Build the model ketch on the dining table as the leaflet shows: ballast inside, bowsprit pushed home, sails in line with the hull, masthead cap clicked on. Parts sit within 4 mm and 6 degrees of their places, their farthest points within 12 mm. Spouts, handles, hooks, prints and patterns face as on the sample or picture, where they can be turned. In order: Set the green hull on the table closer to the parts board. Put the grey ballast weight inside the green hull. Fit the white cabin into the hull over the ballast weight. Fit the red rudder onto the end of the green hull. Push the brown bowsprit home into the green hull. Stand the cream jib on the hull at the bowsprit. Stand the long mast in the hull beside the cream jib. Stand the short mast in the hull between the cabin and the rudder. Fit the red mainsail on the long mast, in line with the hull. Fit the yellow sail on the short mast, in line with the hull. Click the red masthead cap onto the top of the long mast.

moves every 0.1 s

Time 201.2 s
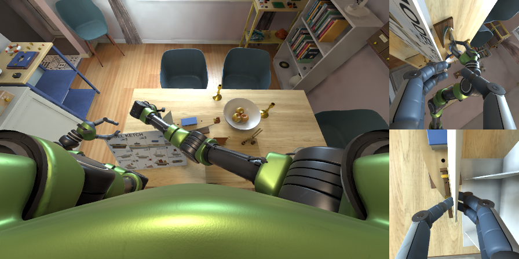C566 R447694347527596490513486402000t500493644i512506646m488506646e504627284 L399656321578551537494449585024t500521645i512480646m488481646e436655250 E500566

L505507560494509493500
L509511561493509493500
L512516559492508494500
L514519558491507494500
L517522556491506495500
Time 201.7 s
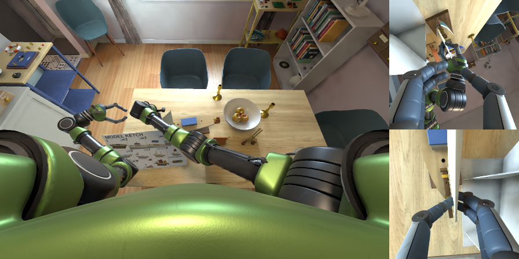C566 R447694347527596490513486402000t500493644i512506646m488507646e504628284 L403662345586546521500459591024t500521645i512480646m488481646e424650263 E500566

L519524555491505495500
L521525554491505496500
L523526552490505496500
L526527548490503496500
L527527542491501495500
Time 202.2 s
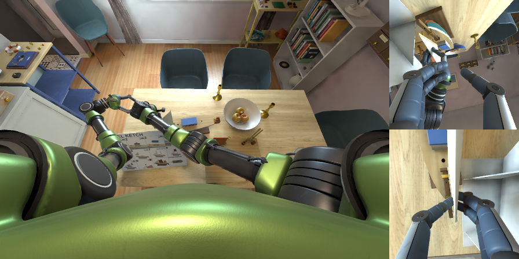C566 R447694347527596490513486402000t500493644i512506646m488506646e504628284 L412673367591541508505472596024t500521645i512480646m488481646e417643279 E500566

L527526533492499494500
L524523525493498494500
L520517517494498495500
Rt500527484i500473483m500473483 L516511511
L510505506498499499500
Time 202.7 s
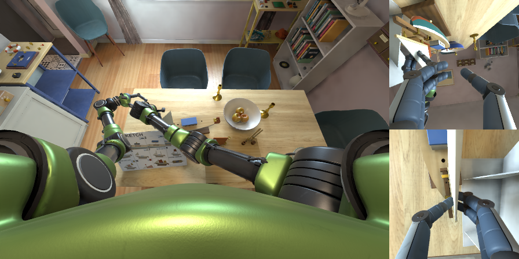C566 R447694347527596490513486402000t500493644i512506646m488506646e504628284 L420681376594535506501480598024t500521645i512480646m488481646e416638288 E500566

hold
hold
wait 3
L501498498
L501497498
hold
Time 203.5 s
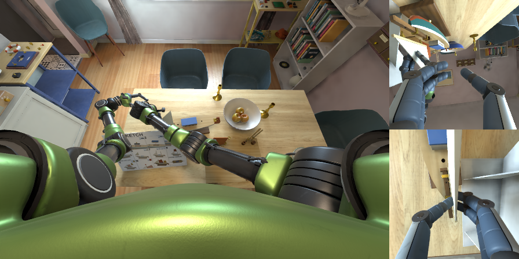C566 R447694347527596490513486402000t500493644i512506646m488506646e504628284 L421681376593535506501480598024t500521645i512480646m488481646e417638288 E500566

hold
hold
R500500502501500500500
R500501505
R500502507502500500500
R500502507502500501500
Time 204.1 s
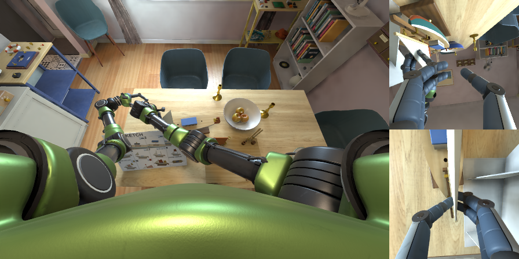C566 R447695349527596491513487402000t500493644i512506646m488506646e503626285 L421681376593535506501480598024t500521645i512480646m488481646e417639288 E500566

hold
hold
hold
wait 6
R501500498501499500500
R501501498
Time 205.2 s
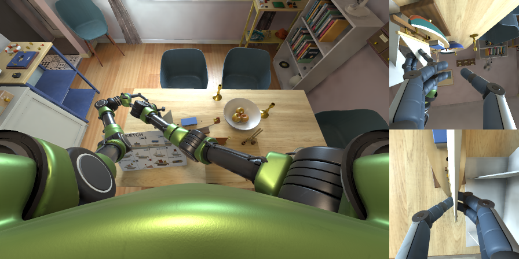C566 R447695350527596493514489402000t500493644i512506646m488506646e503626285 L421681376593535506501480598024t500521645i512480646m488481646e417639288 E500566

R501503498
R501504498
hold
hold
hold
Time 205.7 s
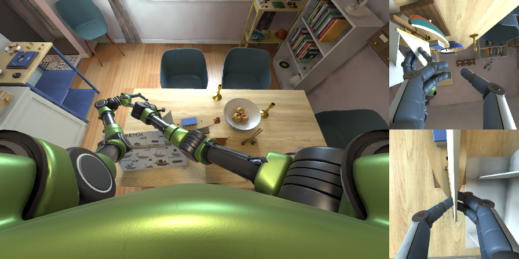C566 R447696350527596493514489402000t500493644i512506646m488506646e503626285 L421681376593535506501480598024t500521645i512480646m488481646e417639288 E500566

hold
R501500499
R501502499
R501503498501500500500
R501504498
R501505498
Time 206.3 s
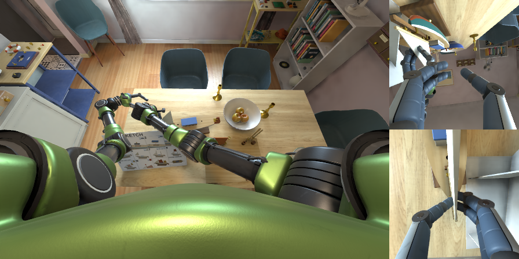C566 R447698349527596494514490402000t500493644i512506646m488506646e503626285 L421681376593535506501480598024t500521645i512480646m488481646e417639288 E500566

R501505499501500500500
R501504499
hold
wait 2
R501499499
hold
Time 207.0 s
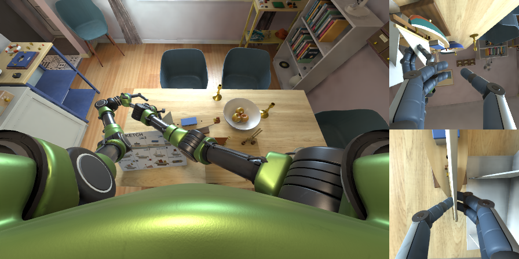C566 R446699350527596494514490402000t500493644i512506646m488506646e502626285 L420681377593535506501480598024t500521645i512480646m488481646e416638289 E500566

hold
hold
hold
hold
R501499499
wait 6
Rt500515493i500484492m500484492
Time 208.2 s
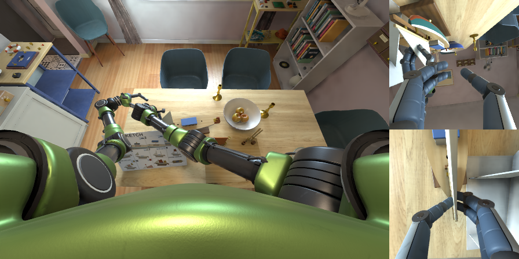C566 R446698349527596494514490402000t500493644i512506646m488506646e502626285 L421681376593535506501480598024t500521645i512480646m488481646e416639288 E500566

Rt500501499i500498499m500498499
Rt500499500i500501500m500501500
Rt500498500i500503500m500503500
Rt500497500i500503500m500503500
Rt500493500i500507500m500507500
Rt500492500i500507500m500507500
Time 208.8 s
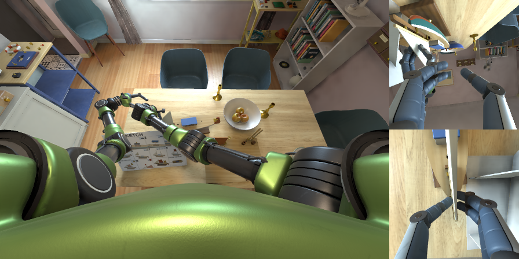C566 R446698349527596494514490402003t500489645i512510646m488510647e503626285 L421681376593535506501480598024t500521645i512480646m488481646e417639288 E500566

Rt500495500m500505500
hold
hold
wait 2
R500493498
R498485497
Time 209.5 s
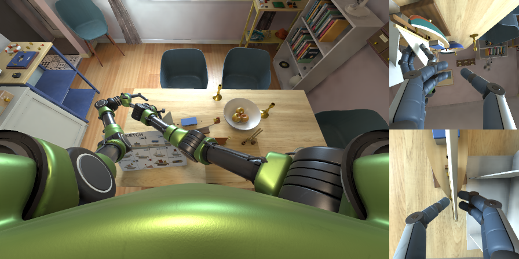C566 R446698349527596494514490401015t500483645i512516646m488515647e503626285 L421681376593535506501480598024t500521645i512480646m488481646e417639288 E500566

R494473496
R491462496t500495500i500504500m500505500
R490453497500501501500
R493448498500502502500
R503443502500508507500
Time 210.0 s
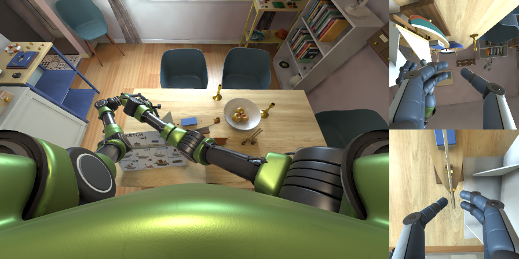C566 R443683349526596495514491401023t500479645i512519646m488520647e502625284 L421681376593535506501480598024t500521645i512480646m488481646e417639288 E500566

R517442506499514513500
R533448510498520519500
R546457511497523522500
R555470510495525523500
R559480508493526523500
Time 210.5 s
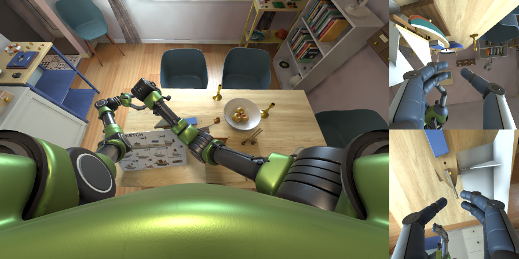C566 R454664352499599489490489401025t500478645i512520646m488520647e514634285 L421681376593535506501480598024t500521645i512480646m488481646e417639288 E500566

R561490506491526523500
R561497505489526522500
R561504503487526521500
R560508502486526521500
R559511500485526520500
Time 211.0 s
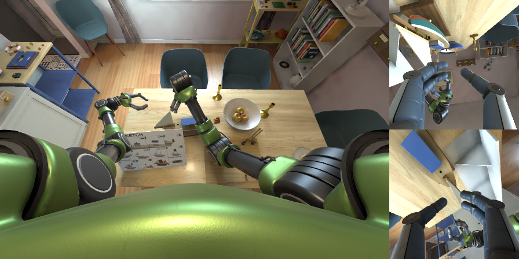C566 R478663355462591481462466414025t500478645i512520646m488520647e533643283 L420681376593535506501480598024t500521645i512480646m488481646e416639288 E500566

R558513499485526520500
R557515496484526519500
R556516494484526519500
R554516492484526519500
R553516490484526519500
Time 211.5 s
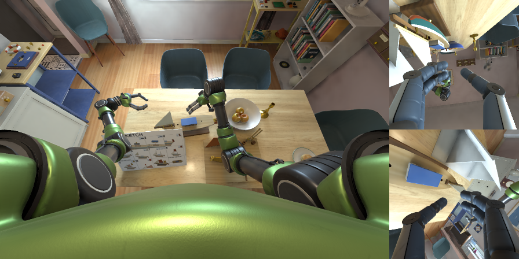C566 R500669354432572483448437442025t500478645i512520646m488520647e549650275 L420681376593535506501480598024t500521645i512480646m488481646e416638288 E500566

R551515488484526518500
R550515486484526518500
R548514485483526519500
R547514484484526519500
R546513483484526519500
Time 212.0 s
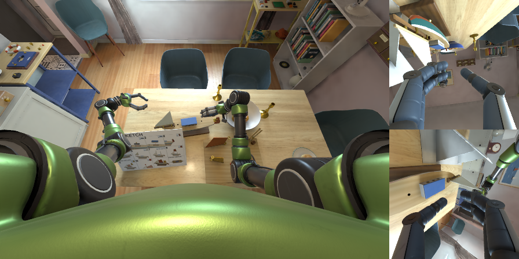C566 R519674349412548498453414478025t500478645i512520646m488520647e558654262 L420681376593535506501480598024t500521645i512480646m488481646e416638288 E500566

R544512482484526519500
R543511481484526519500
R542510480484526519500
R541510480485526519500
R540509479485526519500
